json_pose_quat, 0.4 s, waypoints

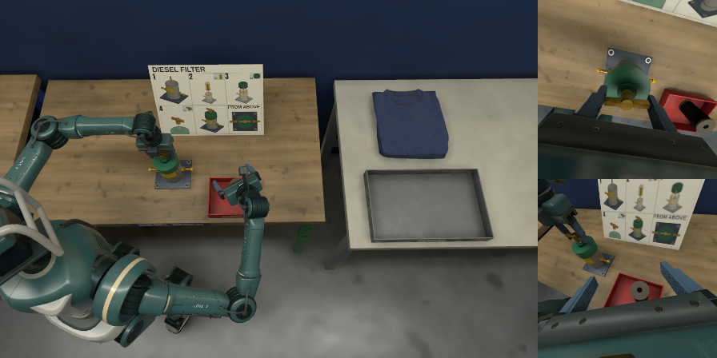R 497 -294 241, 48 66 -58, 81 -58 1, 110. L 490 -16 178, 0 -1 -100, 39 -92 1, 68. Base. Camera 105 -597 1405, 34 15 -93, 41 -91 0
{"right": {"position": [0.497, -0.294, 0.241], "rotation": [0.206, -0.790, -0.407, -0.409], "gripper": 0.110}, "left": {"position": [0.490, -0.016, 0.178], "rotation": [0.004, 0.980, 0.201, 0.001], "gripper": 0.068}, "base": [0.000, 0.000, 0.000]}

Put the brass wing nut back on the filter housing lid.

{"right": {"rotation": [0.206, -0.791, -0.406, -0.409]}, "left": {"position": [0.490, -0.019, 0.177], "rotation": [0.003, 0.979, -0.205, 0.000], "gripper": 0.058}}
